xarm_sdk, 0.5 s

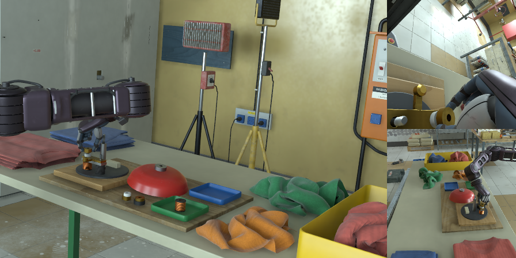R 501 2 105, 17 19 -97, -74 67 0, 11, tips 13 24 104, 13 56 105, 6 38 53, -9 36 47, -18 35 43. Base. Camera -644 -1062 505, 84 51 -20, 53 -84 7
arm.set_servo_cartesian([501.3, 2.0, 104.8, 179.9, 15.0, -132.4])
arm.set_gripper_position(113)
arm.move_thumb(12.9, 23.8, 104.4)
arm.move_index(13.0, 56.5, 105.2)
arm.move_middle(5.6, 37.8, 52.9)
arm.move_ring(-8.7, 36.2, 47.0)
arm.move_little(-18.3, 35.3, 42.7)
base.move(0.0, 0.0, 0.0)

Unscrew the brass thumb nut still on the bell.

arm.set_servo_cartesian([501.3, 2.3, 104.5, 180.6, 15.2, -157.5])
arm.set_gripper_position(183)
arm.move_thumb(12.9, 18.9, 104.3)
arm.move_index(13.2, 60.7, 105.1)
arm.move_ring(-9.1, 36.5, 47.3)
arm.move_little(-18.4, 35.3, 43.3)
base.move(0.1, 0.0, 0.0)
